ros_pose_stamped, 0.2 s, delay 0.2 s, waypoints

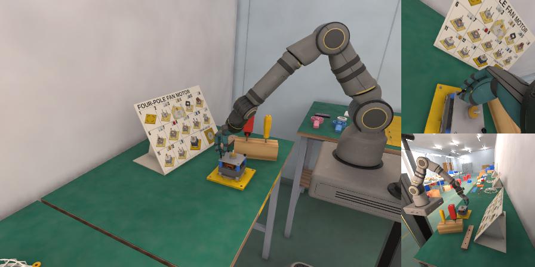R 500 115 110, -7 12 -99, 86 -49 -12, 5, tips 12 31 104, 20 48 105, 5 49 105. Base. Camera 139 938 577, 44 -80 -40, -87 -49 1
pose: {position: {x: 0.4997, y: 0.1152, z: 0.1101}, orientation: {x: -0.863, y: -0.500, z: 0.000, w: 0.069}}
gripper: {position: 0.0046}
thumb: {thumb_x: 0.0125, thumb_y: 0.0313, thumb_z: 0.1040}
index: {index_x: 0.0204, index_y: 0.0484, index_z: 0.1051}
middle: {middle_x: 0.0053, middle_y: 0.0486, middle_z: 0.1051}
base: {forward: 0.0000, left: 0.0000, turn_left: 0.000}

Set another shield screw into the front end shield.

pose: {position: {x: 0.5020, y: 0.1139, z: 0.1026}, orientation: {x: -0.859, y: -0.502, z: 0.007, w: 0.106}}
gripper: {position: 0.0009}
thumb: {thumb_x: 0.0134, thumb_y: 0.0340, thumb_z: 0.1032}
index: {index_x: 0.0199, index_y: 0.0476, index_z: 0.1054}
middle: {middle_x: 0.0052, middle_y: 0.0481, middle_z: 0.1049}
base: {forward: 0.0004, left: 0.0006, turn_left: 0.000}
